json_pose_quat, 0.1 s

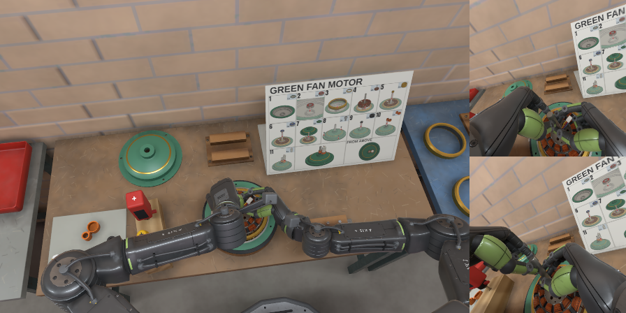R 452 112 900, 18 88 -45, 98 -20 0, 8, tips 16 34 124, 25 57 126, 6 57 125, -10 43 56, -22 42 51. L 453 124 939, 11 -29 -95, -95 -32 -1, 2, tips 16 -34 124, 16 -57 125, 6 -45 62, -10 -43 56, -22 -42 51. Base. Camera 139 171 1799, 45 -6 -89, -13 -99 0
{"right": {"position": [0.452, 0.112, 0.900], "rotation": [0.333, -0.658, -0.540, -0.407], "gripper": 0.008, "thumb": [0.016, 0.034, 0.124], "index": [0.025, 0.057, 0.126], "middle": [0.006, 0.057, 0.125], "ring": [-0.010, 0.043, 0.056], "little": [-0.022, 0.042, 0.051]}, "left": {"position": [0.453, 0.124, 0.939], "rotation": [0.087, 0.801, -0.577, 0.132], "gripper": 0.002, "thumb": [0.016, -0.034, 0.124], "index": [0.016, -0.057, 0.125], "middle": [0.006, -0.045, 0.062], "ring": [-0.010, -0.043, 0.056], "little": [-0.022, -0.042, 0.051]}, "base": [0.000, 0.000, 0.000]}

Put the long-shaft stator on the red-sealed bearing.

{"right": {"position": [0.451, 0.111, 0.893], "rotation": [0.334, -0.657, -0.539, -0.407], "gripper": 0.000, "thumb": [0.019, 0.062, 0.112], "index": [0.021, 0.041, 0.119], "middle": [0.005, 0.044, 0.119], "ring": [-0.011, 0.042, 0.056], "little": [-0.021, 0.041, 0.052]}, "left": {"position": [0.454, 0.126, 0.935], "rotation": [0.085, 0.802, -0.577, 0.133], "gripper": 0.000, "thumb": [0.018, -0.064, 0.111], "index": [0.022, -0.030, 0.112], "ring": [-0.011, -0.043, 0.056], "little": [-0.021, -0.042, 0.051]}}
